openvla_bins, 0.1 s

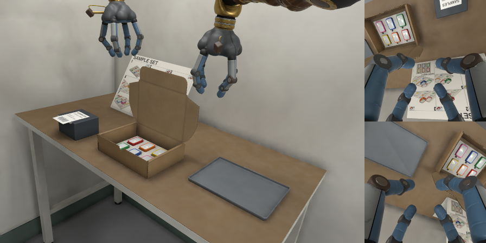R 94 -108 875, -14 89 43, -54 -44 72, 64, tips 0 -42 179, 42 0 179, 0 42 179, -41 0 179. L -230 -272 1078, 6 95 30, -99 2 14, 63, tips 0 42 179, 42 0 179, 0 -41 179, -41 0 179. Base. Camera 1319, 9 -92 -38

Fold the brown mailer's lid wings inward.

125 129 133 127 123 123 84 128 128 128 128 128 128 128 128 128 128 128 128 133 136 130 131 139 137 82 128 128 128 128 128 128 128 128 128 128 128 128 128 128 128
